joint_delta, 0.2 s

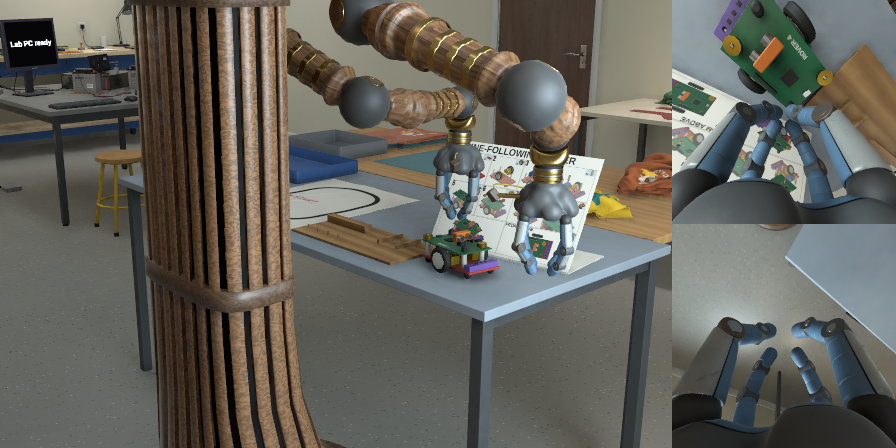R joints 99 77 -119 129 61 -76 47, 391 -469 900, 0 0 -100, 99 -17 0, 38, tips 0 -29 179, 29 0 179, 0 29 179, -29 0 179. L joints -85 66 99 100 -65 -87 -26, 561 -70 905, -1 0 -100, -99 14 1, 13, tips 0 16 179, 16 0 178, 0 -17 179, -16 0 178. Torso joints 442. Base. Camera -1030 -1512 1467, 61 74 -27, 77 -64 -1

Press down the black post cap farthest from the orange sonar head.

R500500500500500500500501t500500499i500500500m500500500r500500500 L515493509484509516495499t500500500i500500500m500500500r500500500 B500500500
